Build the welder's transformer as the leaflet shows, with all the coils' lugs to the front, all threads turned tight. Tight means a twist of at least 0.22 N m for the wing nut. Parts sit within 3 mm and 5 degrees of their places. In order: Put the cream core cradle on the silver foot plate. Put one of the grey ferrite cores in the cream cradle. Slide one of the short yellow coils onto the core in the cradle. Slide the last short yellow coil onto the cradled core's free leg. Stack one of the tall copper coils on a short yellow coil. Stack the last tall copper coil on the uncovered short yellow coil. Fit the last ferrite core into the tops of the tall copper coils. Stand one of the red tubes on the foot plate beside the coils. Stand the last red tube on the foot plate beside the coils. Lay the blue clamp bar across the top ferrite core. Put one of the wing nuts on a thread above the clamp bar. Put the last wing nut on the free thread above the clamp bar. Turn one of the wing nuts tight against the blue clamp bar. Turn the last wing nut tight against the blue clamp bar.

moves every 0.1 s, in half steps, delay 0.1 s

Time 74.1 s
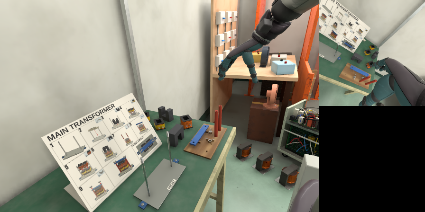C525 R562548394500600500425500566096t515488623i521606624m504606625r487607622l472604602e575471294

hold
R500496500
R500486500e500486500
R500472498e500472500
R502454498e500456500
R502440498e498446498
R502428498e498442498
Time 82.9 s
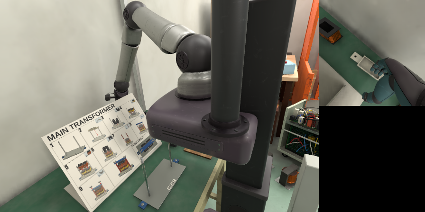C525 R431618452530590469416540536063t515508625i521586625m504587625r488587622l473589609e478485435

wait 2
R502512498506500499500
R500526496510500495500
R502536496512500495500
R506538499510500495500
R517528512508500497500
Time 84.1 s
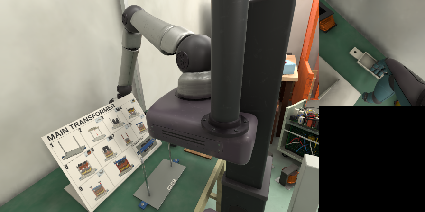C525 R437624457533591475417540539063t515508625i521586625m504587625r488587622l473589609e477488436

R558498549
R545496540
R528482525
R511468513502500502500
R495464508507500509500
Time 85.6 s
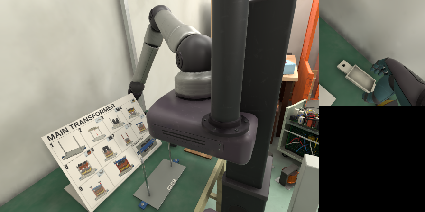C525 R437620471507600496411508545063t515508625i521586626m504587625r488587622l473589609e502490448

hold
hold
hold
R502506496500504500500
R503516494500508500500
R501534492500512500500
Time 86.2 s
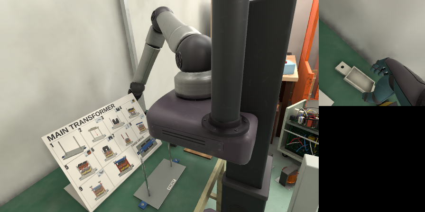C525 R436620472505600498411505546063t515508625i521586626m504587625r488587622l473589609e503491448

R501548494500512500500t500504500i500495500m500495500r500495500l500495500
R500550496
R500542498t500504500m500495500r500495500l500495500
R500526498t500504500i500495500m500495500r500495500l500496500
Rt500504500i500495500m500495500r500495500l500495500
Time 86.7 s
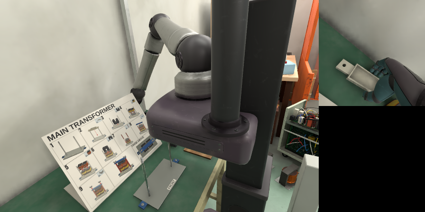C525 R436628471504600497414505551055t515512625i521582626m504581625r488582622l473583609e500497450

Ri500495500m500495500r500495500
Rt500504500i500495500m500495500r500495500l500496500
Rt500504500i500495500m500495500r500495500l500495500
Rt500502500i500499500m500499500r500495500l500495500
Rt501508499i500497499m500499499r500499500
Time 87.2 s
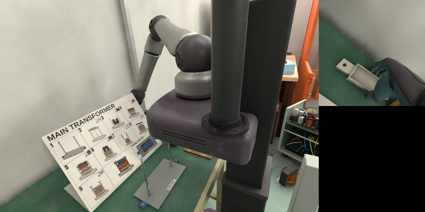C525 R436629471504600497414505551046t515514625i521575626m504575626r488575622l473576609e500499450

Rt501514498i500495499m500498499r500499500
Rt501516497i500494499r500498499
Rt500516497i500492499m500495499l500498500
Ri500491499
Rl500498500
R502498498t499515498r500498500
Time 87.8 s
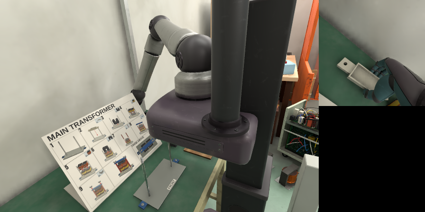C525 R436629471504600497414505551044t516516624i521575625m504575625r487575622l473572609e500499450

hold
hold
R502486498
R500470498
R500442498
R500416498
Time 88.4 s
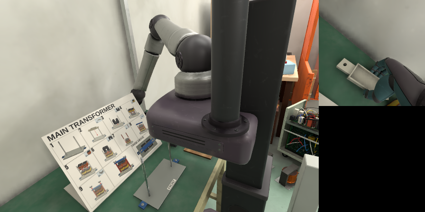C525 R436628471504600497414505551044t515516624i521575626m504575625r487575622l473571609e500498450

R502390498
R502374498
R502364498
R500360498
R500360498
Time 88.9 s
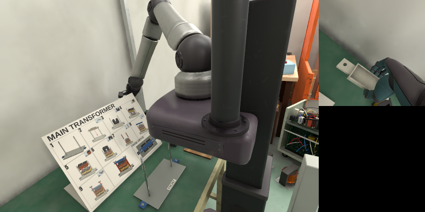C525 R436609471504600498414505551044t515516624i521575626m504575625r487575622l473571609e501480443

R500360496
R501364486
R502368472
R501378444
R501388416
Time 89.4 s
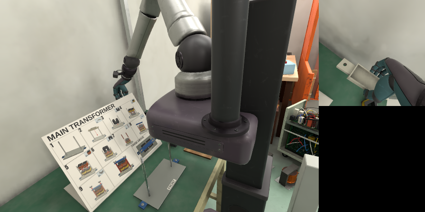C525 R436582469504600498414505551044t515516624i521575626m504575625r487575622l473571609e504460429

R500398386
R500406367500502500500
R500414363
R501424372
R501438396
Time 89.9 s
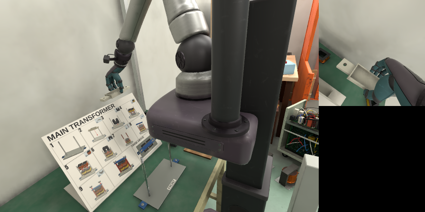C525 R435563450504600498414505551044t515516624i521575626m504575625r487575622l473571609e505443405

R503454424
R502472454
hold
hold
hold
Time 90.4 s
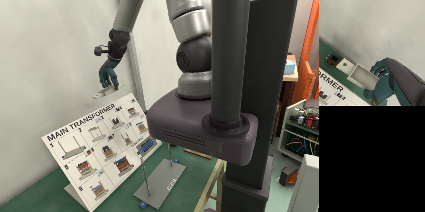C525 R435554435504600498415505552044t515516624i521575626m504575625r487575622l473571609e507437389

hold
B499500500
B492500500
B480499500
B465499500
B453498500
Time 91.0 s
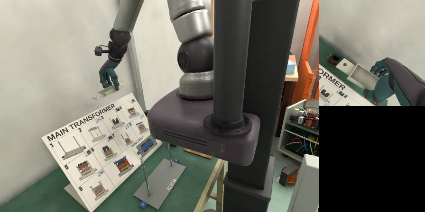C525 R437555433505600497415505552044t515516624i521575626m504575625r487575622l473571609e510436387

B443498500
B437498500
B435498500
Rt499515497r501497499 B438498500
B444498500
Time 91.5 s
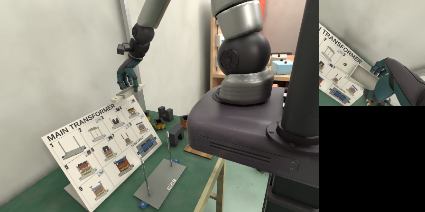C525 R462554417504600497415505552044t515516624i521575626m504575625r487575622l473571609e534436371

B453499500
B464499500
B478499500
hold
hold
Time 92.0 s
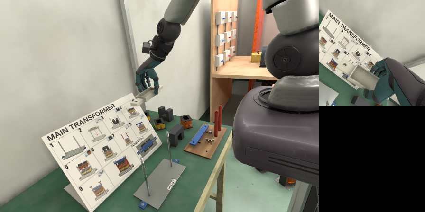C525 R482554404504600498415505552044t514516624i521575626m504575625r488575621l473571609e553437360

hold
hold
hold
R507504489 B500500500
R506514476
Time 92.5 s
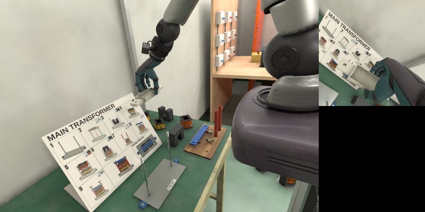C525 R481554405504600497415505552044t514516624i521575626m504575625r488575621l473571609e553436360

R506532454
R510546433
R514562409
R518572391
R519580381500502500500
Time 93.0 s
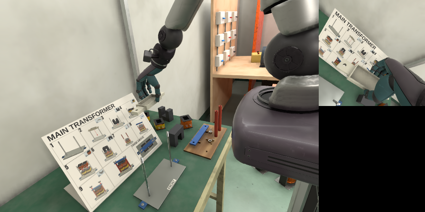C525 R482560396504600497415505552044t514516624i521575626m504575625r488575621l473571609e550437358

R519584379
R518580389
R516572405
R514556429
R512540451
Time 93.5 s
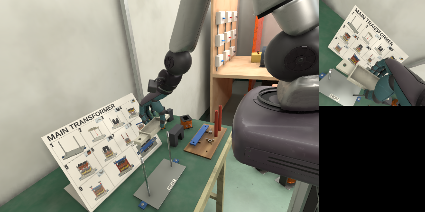C525 R484576375504600497415505553044t514516624i521575626m504575625r488575621l473571609e536440355

R508524473t501516498r500498500
hold
hold
hold
hold
